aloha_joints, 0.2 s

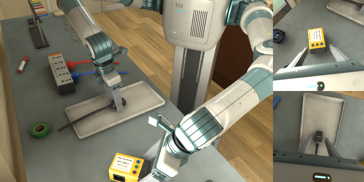R joints 112 28 -120 96 -63 69 -90, 597 -131 28, -13 8 -99, 54 84 0, 62. L joints 95 18 -105 46 -51 67 -62, 828 95 31, 8 -49 -87, -99 -16 0, 98. Torso joints 598. Camera 1195 265 648, -70 -35 -62, -45 89 -1
[1.655, 0.314, -1.836, 0.794, -0.888, 1.170, -1.074, 0.77, 1.950, 0.486, -2.090, 1.683, -1.092, 1.213, -1.577, 0.48, 0.598]

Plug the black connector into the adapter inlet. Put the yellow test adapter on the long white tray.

[1.652, 0.315, -1.844, 0.800, -0.886, 1.159, -1.066, 0.77, 1.947, 0.485, -2.095, 1.685, -1.094, 1.205, -1.576, 0.48, 0.598]
